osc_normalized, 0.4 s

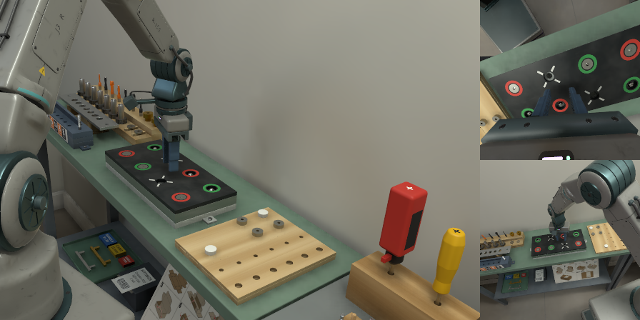R 547 211 78, 0 0 -100, 45 89 0, 36. Base. Camera -146 -526 552, 72 56 -42, 64 -77 6

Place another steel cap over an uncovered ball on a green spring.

[-0.015, -0.570, -0.004, 0.007, 0.001, 0.146, 0.35, 0.000, 0.000, 0.000]
